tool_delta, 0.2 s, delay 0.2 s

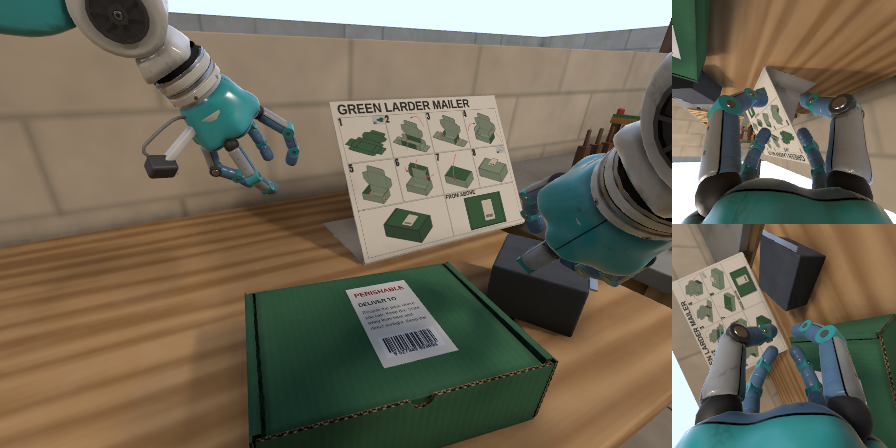R 206 145 272, 21 64 74, -81 54 -24, 25, tips 0 -19 123, 19 0 123, 0 19 123, -19 0 123. L -90 117 422, 41 79 46, -89 46 0, 50, tips 0 31 123, 32 0 123, 0 -32 123, -32 0 123. Base. Head 7 25. Camera 1076, 0 42 91, 100 0 0

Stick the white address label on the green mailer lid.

R500500500500500500501t500500500i501500500m500500500r501500499 L443589525531475466501t500500500i500500500m500501500 B500500500 E500501
